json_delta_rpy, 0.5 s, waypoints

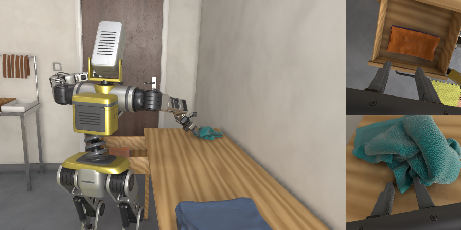R 682 -400 791, 46 -54 -71, -76 -65 0, 35. L 480 150 997, 5 -16 -99, -95 -31 0, 45. Base. Camera -1111 -507 1363, 96 15 -24, 17 -98 5

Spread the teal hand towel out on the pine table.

{"right": {"position": {"x": 1.6, "y": -2.0, "z": -3.1}, "grip": 0.00}, "left": {"position": {"x": 0.2, "y": 0.2, "z": -0.1}}}
